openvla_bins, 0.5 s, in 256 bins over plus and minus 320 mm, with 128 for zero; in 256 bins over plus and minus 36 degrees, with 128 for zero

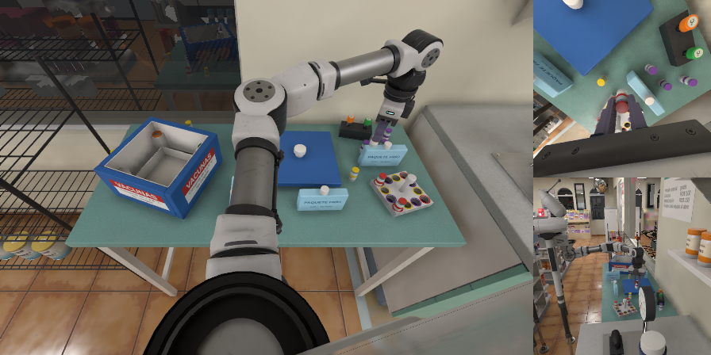R 315 -122 658, 0 63 78, 47 -69 55, 21. Base. Head -16 52. Camera 599, 0 -62 -79

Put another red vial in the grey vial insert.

170 149 132 128 128 128 29 128 128 128 128 128
